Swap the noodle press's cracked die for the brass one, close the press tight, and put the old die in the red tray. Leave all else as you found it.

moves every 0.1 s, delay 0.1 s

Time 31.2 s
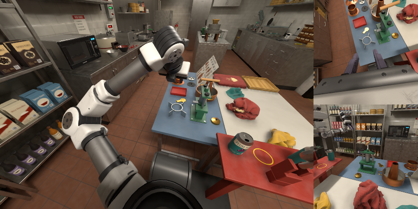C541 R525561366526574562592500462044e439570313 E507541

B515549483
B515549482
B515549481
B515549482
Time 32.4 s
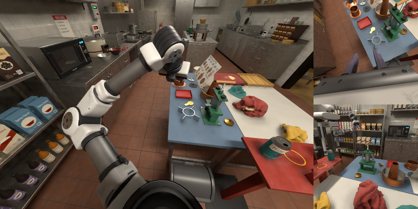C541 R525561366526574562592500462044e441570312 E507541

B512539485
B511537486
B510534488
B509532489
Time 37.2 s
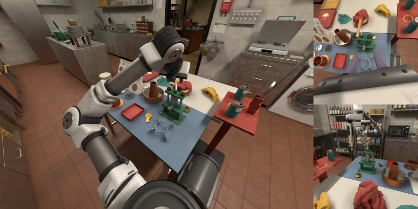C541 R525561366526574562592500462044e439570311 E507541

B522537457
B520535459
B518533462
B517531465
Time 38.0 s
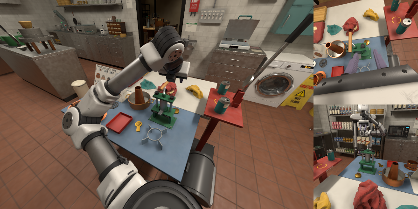C541 R525561366526574562592500462044e439570312 E507541

B509517481
B507514485
B505510488
B504507492
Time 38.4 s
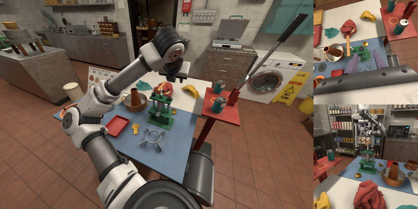C541 R525561366526574562592500462044e439570312 E507541

hold
hold
hold
hold
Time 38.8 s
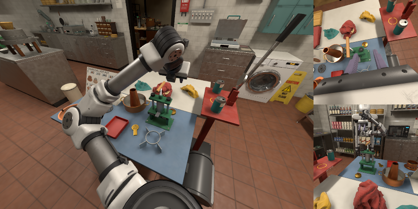C541 R525561366526574562592500462044e439570313 E507541

hold
hold
R499501502499507501500
R497502505497515502500
R493505510494528504500
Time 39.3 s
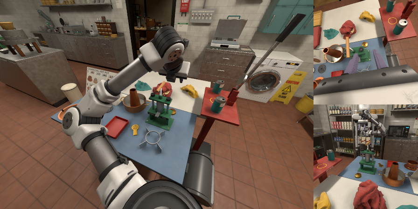C541 R525561367527575561591500459044e439571313 E507541

R491507512492539506500
R489508514492547508500
R487508514493550510500e506484504
R485509515495551512500e505463500
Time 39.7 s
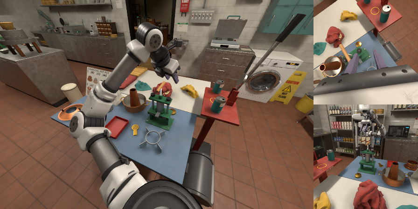C541 R522563371545582535562500421044e441577315 E507541

R482507515498550512500e509449499
R482507516500551512500e518446502
R481508518502551513500e527452508
R480507519504552513500e534461513
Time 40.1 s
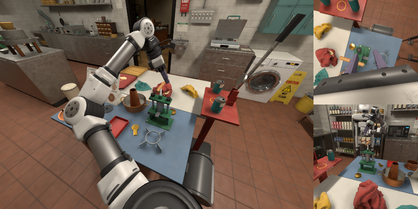C541 R516567377542591498496500400044e445560316 E507541

R479507520506553512500e535478517
R478507521508552511500e531481513
R479508522510552509500e524487510
R480507523512551508500e516493506
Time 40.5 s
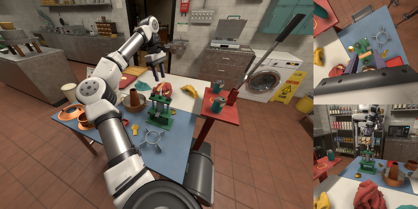C541 R507570385519597482431500428044e458548321 E507541

R481508524513551506500e508500505
R483508524513548504500
R485509523511544502500
R491510519508532501500
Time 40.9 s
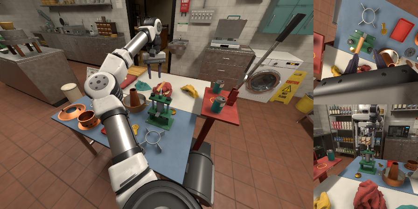C541 R500572395502600492401501489044e462547323 E507541

R496511514505520501500
R499509508503509500500
R500506504
R500503502
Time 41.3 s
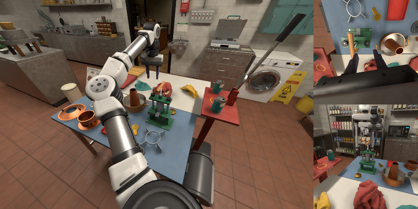C541 R497576401500600499402500522044e462549324 E507541

hold
hold
hold
hold
R500505500500501500496
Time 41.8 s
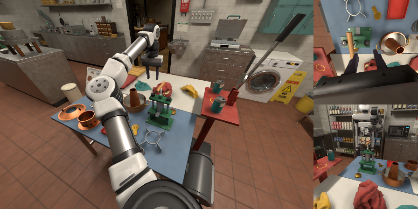C541 R498577401500600500402500522044e461550324 E507541

R500512500
R499523501500502500500
R499532502500503500500
R498540503500504500500
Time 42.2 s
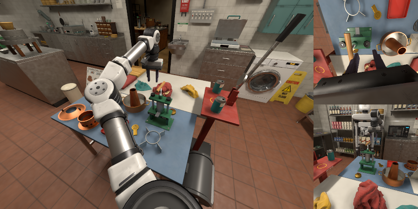C541 R497583401500600500403500524040e460552324 E507541

R498542503500504500500
R499540502500503500500
R500535501500502500500
R499528501
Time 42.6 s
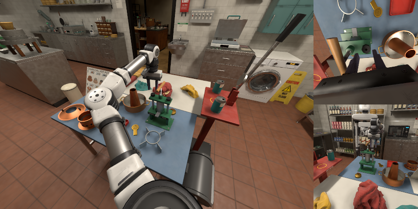C541 R497599402500600500404500528040e456560324 E507541

R499521500500501500500
R500513500
R500506500
R500502500
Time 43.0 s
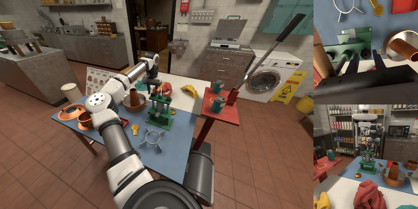C541 R497607402500600500404500529040e454565324 E507541

hold
R500501500500500500477
hold
hold
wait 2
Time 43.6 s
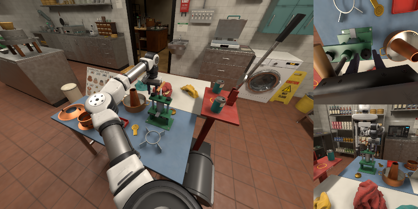C541 R497607402500600500404500529038e454565324 E507541

hold
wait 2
R500500500500475500500
R500500500500451500500
R500500500500437500500
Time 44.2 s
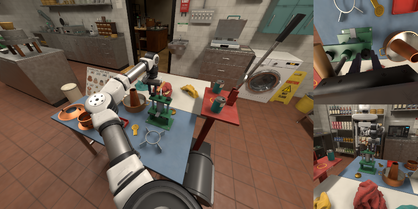C541 R497607402500600500402500520028e454565324 E507541

R500500500500436500500
R500500500500436500500
R500500500500436500500
R500500500500436500500
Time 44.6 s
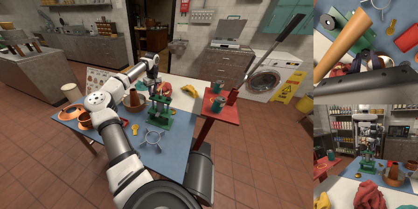C541 R497607402500600500422500437028e454563324 E507541

R500500500500436499500
R500500500500436499500
R499500500500436499500
R499500499499436500500
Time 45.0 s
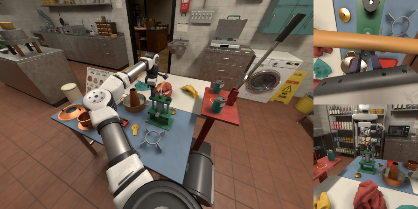C541 R497607402500600500499500400028e454561323 E507541

R499500499499436500500
R500500499499436500500
R500500499500436500500
R500500499500436499500
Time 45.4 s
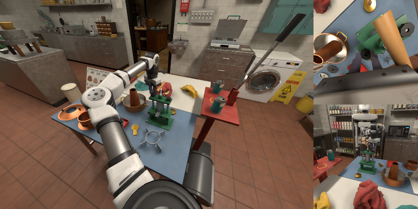C541 R497607403500600500577500436028e454558323 E507541

R500500499500436499500
R500500499499436499500e501496499
R500500499499436499500
R500500499500435499500
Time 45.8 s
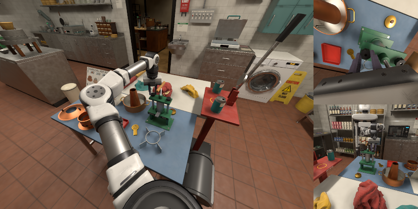C541 R497607403500600500598500519027e455556322 E507541

R500500499500435499500
R501500499500436499500
R501500499500436499500
R501500499500436500500
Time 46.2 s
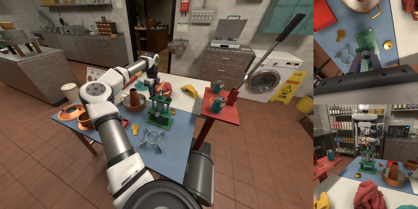C541 R497607402500600500547500588027e455553322 E507541

R501500500500436500500
R501500500500436500500
R501500500500440499510
R500500500500461499500
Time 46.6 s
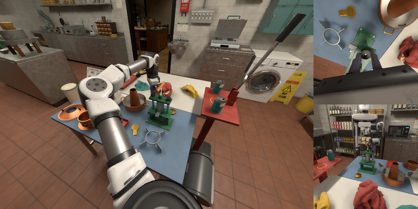C541 R497607402500600500462499592027e457548321 E507541

R500500500500484500500
hold
hold
hold
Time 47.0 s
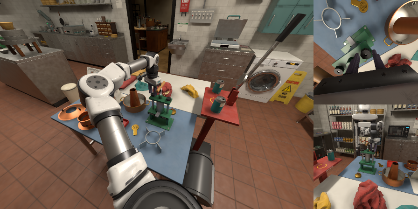C541 R497607402500600500432499574037e458546320 E507541

R500500500500525500500
R500500500500550500500
R500501500500564500500
R500500500500564500500
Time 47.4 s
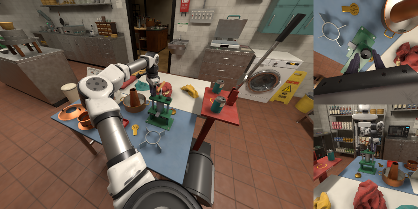C541 R497607402500600500469500595037e457548321 E507541

R500500500500565501500
R500500500500565501500
R500500500500565501500
R500501500500565500500
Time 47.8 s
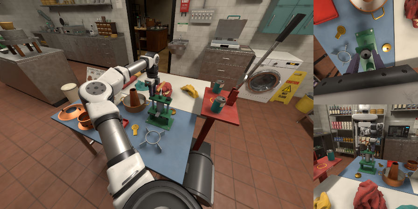C541 R497607402500600500555500583037e456552322 E507541

R500500500500565500500
R500500500500565500500
R500500500500565500500
R500501500500565500500
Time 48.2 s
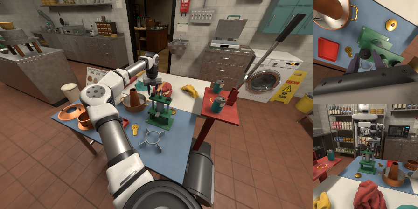C541 R497607402500600500600500509037e455556322 E507541

R500501500500565500500
R500500500501565500500
R500500500501565501500
R500500499500565501500
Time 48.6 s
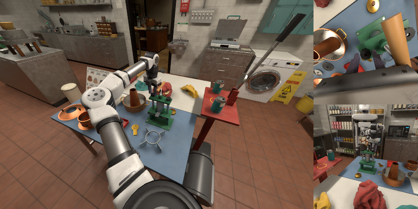C541 R497607402500600500577500436037e454559323 E507541

R500500500500565501500
R500500500500565500500
R500500500500565500500
R500500500500564500500
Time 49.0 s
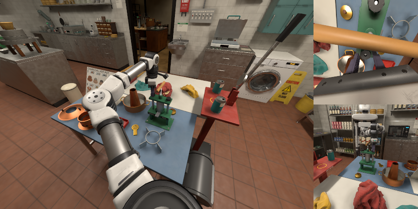C541 R497607402500600500486500401037e454561323 E507541

R500501500500565501500
R500500500500561501480
R501500500500540500500
R500500500500517500500
